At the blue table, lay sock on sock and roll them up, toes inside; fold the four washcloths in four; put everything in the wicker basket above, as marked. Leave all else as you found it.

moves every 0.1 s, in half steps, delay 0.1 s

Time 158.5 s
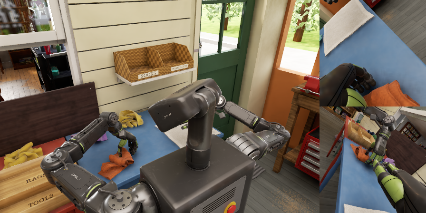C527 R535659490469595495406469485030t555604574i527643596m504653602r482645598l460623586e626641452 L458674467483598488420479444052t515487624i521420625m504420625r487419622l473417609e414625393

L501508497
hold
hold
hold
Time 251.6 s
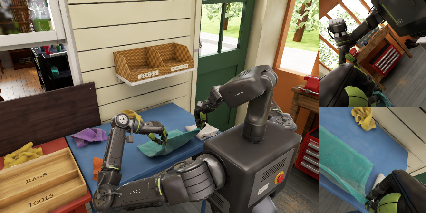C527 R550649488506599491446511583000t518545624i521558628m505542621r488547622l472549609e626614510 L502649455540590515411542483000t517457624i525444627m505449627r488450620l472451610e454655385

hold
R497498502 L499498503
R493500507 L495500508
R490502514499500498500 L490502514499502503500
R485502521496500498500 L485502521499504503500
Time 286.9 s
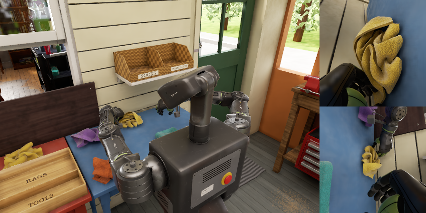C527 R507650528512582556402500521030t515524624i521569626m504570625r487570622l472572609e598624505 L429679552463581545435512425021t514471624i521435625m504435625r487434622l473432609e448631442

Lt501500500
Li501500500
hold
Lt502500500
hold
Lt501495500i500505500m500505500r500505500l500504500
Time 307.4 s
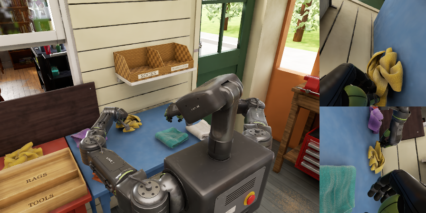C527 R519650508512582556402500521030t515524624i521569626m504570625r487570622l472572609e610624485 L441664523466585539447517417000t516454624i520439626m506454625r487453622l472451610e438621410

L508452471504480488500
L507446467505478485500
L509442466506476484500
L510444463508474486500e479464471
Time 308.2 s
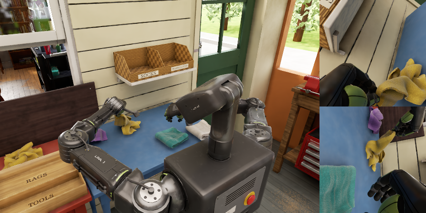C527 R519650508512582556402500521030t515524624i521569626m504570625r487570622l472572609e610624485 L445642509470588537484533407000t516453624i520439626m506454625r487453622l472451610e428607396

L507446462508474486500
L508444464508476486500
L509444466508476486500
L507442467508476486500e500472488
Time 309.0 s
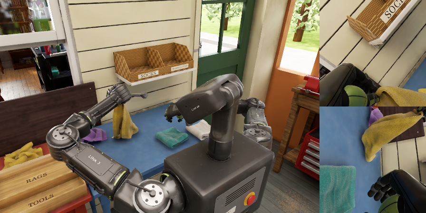C527 R519650508512582556402500521030t515524624i521569626m504570625r487570622l472572609e610624485 L448617495474588539524545414000t516453624i520439626m506454625r487453622l472451610e426597390

L509440473509480492500
L507442474509480492500
L508446479509482492500
L505452482507484493500
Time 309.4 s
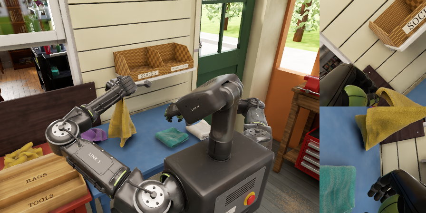C527 R519650508512582556402500521030t515524624i521569626m504570625r487570622l472572609e610624485 L450607491474587541537548421000t516453624i520439626m506454625r487453622l472451610e427593389

L505460485506488494500e512476500
L504468488505490497500
L501478490503494498500
L501484494502496499500
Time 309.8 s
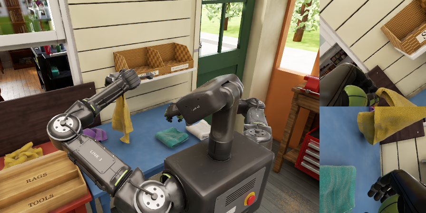C527 R519650508512582556402500521030t515524624i521569626m504570625r487570622l472572609e610624485 L451599488473587542546550426000t516453624i520439626m506454625r487453622l472451610e429588389

L500492496
hold
hold
hold
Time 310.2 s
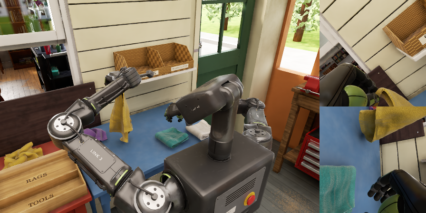C527 R519650508512582556402500521030t515524624i521569626m504570625r487570622l472572609e610624485 L451598488473587542547550427000t516453624i520439626m506454625r487453622l472451610e430587389

hold
hold
hold
hold
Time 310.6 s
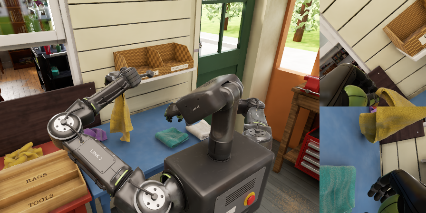C527 R519650508512582556402500521030t515524624i521569626m504570625r487570622l472572609e610624485 L451598488473587542547550427000t516453624i520439626m506454625r487453622l472451610e430587389

hold
hold
hold
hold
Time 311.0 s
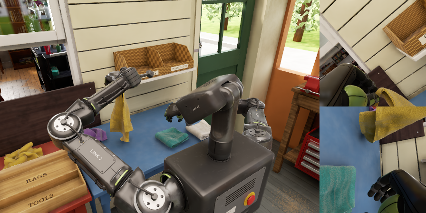C527 R519650508512582556402500521030t515524624i521569626m504570625r487570622l472572609e610624485 L451598488473587542547550427000t516453624i520439626m506454625r487453622l472451610e430587389

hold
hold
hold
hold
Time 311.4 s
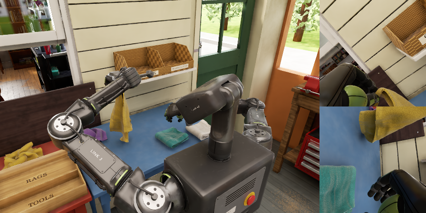C527 R519650508512582556402500521030t515524624i521569626m504570625r487570622l472572609e610624485 L450598488473587542547550427000t516453624i520439626m506454625r487453622l472451610e430587389

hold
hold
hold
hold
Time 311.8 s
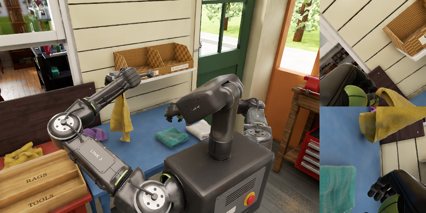C527 R519650508512582556402500521030t515524624i521569626m504570625r487570622l472572609e610624485 L451598488473587542547550427000t516453624i520439626m506454625r487453622l472451610e430587389

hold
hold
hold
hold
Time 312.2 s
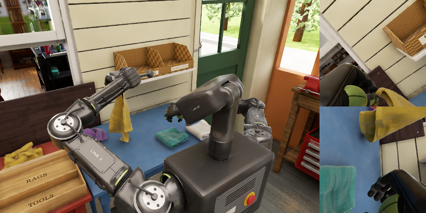C527 R519650508512582556402500521030t515524624i521569626m504570625r487570622l472572609e610624485 L451598488473587542547550427000t516453624i520439626m506454625r487453622l472451610e430587389

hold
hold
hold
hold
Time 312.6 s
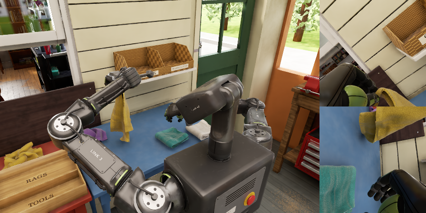C527 R519650508512582556402500521030t515524624i521569626m504570625r487570622l472572609e610624485 L451598488473587542547550427000t516453624i520439626m506454625r487453622l472451610e430587389

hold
R497496495502500499500t501502500i500499500r500498500l500499500 L501496497
R492496491506498498500m500498500 L501494497500498500500
R485494484511496495500 L502494499501496502500
R479492478515496493500 L502492499502494503500
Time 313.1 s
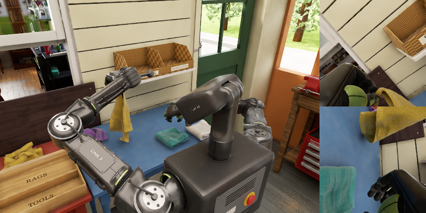C527 R518650508512581557402500520028t515525624i521568626m504569625r487569622l472571609e609624486 L451597488472587542547550427000t516453624i520439626m506454625r487453622l472451610e430587390

R471490473517494494500 L502490499502492503500
R466492469521492492500 L502488499501490502500
R461492465526492488500 L504486500502490503500
R458490460529490489500 L506486501502488503500
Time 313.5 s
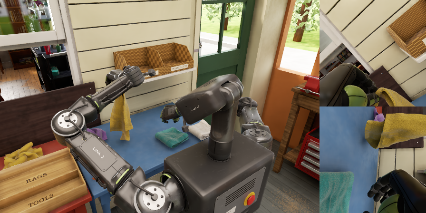C527 R512648503513572568401503516027t515526624i521568626m504568625r487568622l472571609e601623488 L451596488468586541550552430000t516453624i520439626m506454625r487453622l472451610e433585392

R460490459529490489500 L504488502500488504500
R463490460529490489500 L504486502500490504500
R461490458529490489500e430484502 L506486501502490506500
R464492459529490489500 L504488500503488505500
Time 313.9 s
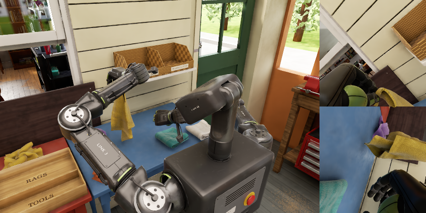C527 R502646494513553584401509510027t515526624i521568626m504568625r487568622l472571609e582621490 L452593490462584538554554436000t516453624i520439626m506454625r487453622l472451610e437582396

R467492459530490491500 L506488501503488505500
R471494459530490491500 L506488501500486504500
R471494459528492492500 L507488503500486504500
R471494459529492493500 L507488503502488506500
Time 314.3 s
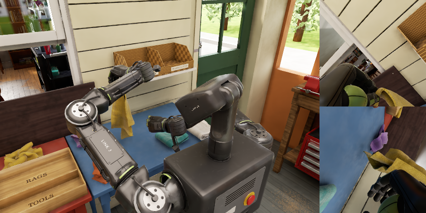C527 R496644487510535593401514506027t515526624i521568626m504568625r487568622l472571609e571620489 L452591490456582536558557441000t516453624i520439626m506454625r487453622l472451610e441580398

R470494460531490492500 L506488501502488506500
R466496462530490491500 L506488501502488506500
R460496466528494492500 L505490504502486506500
R455496467528496492500e428486470 L505492504502484506500
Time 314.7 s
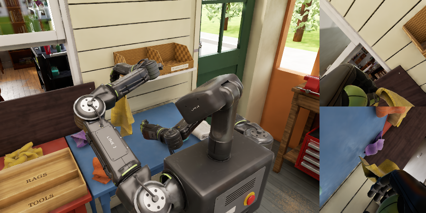C527 R488642478505513599402519503027t515526624i521568626m504568625r487568622l472571609e558618485 L453589491449580532560560447000t516453624i520439626m506454625r487453622l472451610e446579402

R455496470525498494500 L507492503502486506500
R457496470521500496500 L506492501502486506500
R463500476518502495500 L506496501500488504500
R469498482515502498500 L506494501500490504500
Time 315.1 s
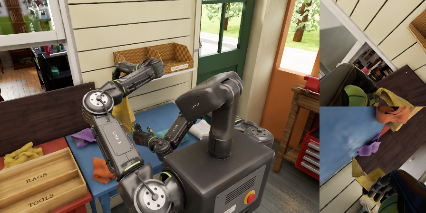C527 R477641471505492600403523506027t515526624i521568626m504568625r487568622l472571609e540617477 L453587492442577526563563455000t516453624i520439626m506454625r487453622l472451610e453576407

R480498487511500498500 L503494501502492503500
R487498491506500498500 L503496501501496502500
R494498494
hold
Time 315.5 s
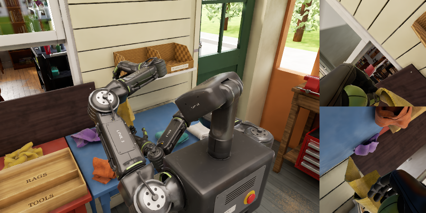C527 R473641469505485599403524509027t515526624i521568626m504568625r487568622l472571609e537617474 L454587492439576524564564458000t516453624i520439626m506454625r487453622l472451610e455576408

R502498499
hold
hold
hold
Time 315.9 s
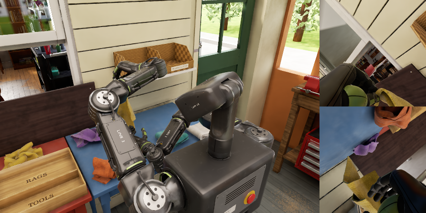C527 R473641469505485599403524509027t515526624i521568626m504568625r487568622l472571609e536617474 L454587492439576523564564458000t516453624i520439626m506454625r487453622l472451610e455576408

hold
R503498501 L504498500
hold
hold
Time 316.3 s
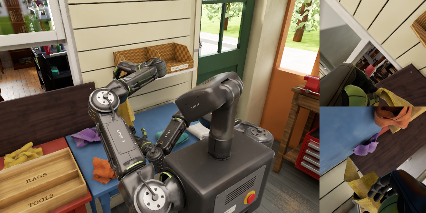C527 R473641469505485599403524509027t515526624i521568626m504568625r487568622l472571609e537617474 L454587492439576523564564458000t516453624i520439626m506454625r487453622l472451610e455576408

hold
hold
hold
hold
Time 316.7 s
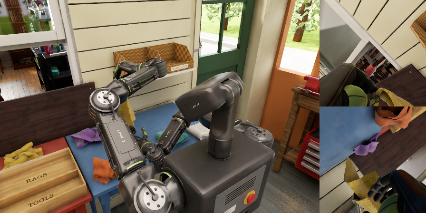C527 R473641469505485599403524509027t515526624i521568626m504568625r487568622l472571609e537617474 L454587493439576523564564458000t516453624i520439626m506454625r487453622l472451610e455576408

hold
hold
hold
hold
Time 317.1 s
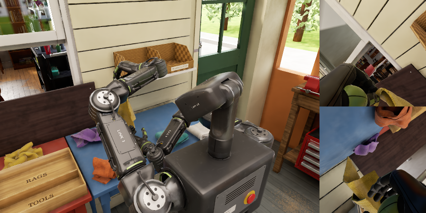C527 R473641469505485599403524509027t515526624i521568626m504568625r487568622l472571609e537617474 L454587493439576523564564458000t516453624i520439626m506454625r487453622l472451610e455576408

hold
hold
R496496498502502499500
R488496500502504499500
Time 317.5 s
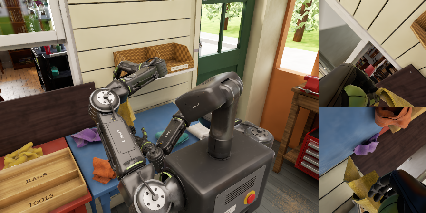C527 R473641469506485599403524509027t515526624i521568626m504568625r487568622l472571609e536617474 L454587493439576523564564458000t516453624i520439626m506454625r487453622l472451610e455576408

R479494501503508498500e482514487
R473494506505514497500e480530484
R471494511505516497500e479532482
R476492518503516498500e487530487
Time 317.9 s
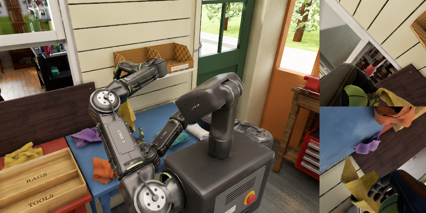C527 R469640470512483598405526516027t515526624i521568626m504568625r487568622l472571609e533620471 L454587493439576523564564458000t516453624i520439626m506454625r487453622l472451610e455577408

R479490523503516498500e491528489
R481488526505514497500e490526488 L502496499
R484492527505512497500e495526492
R488490526502508499500e500526496
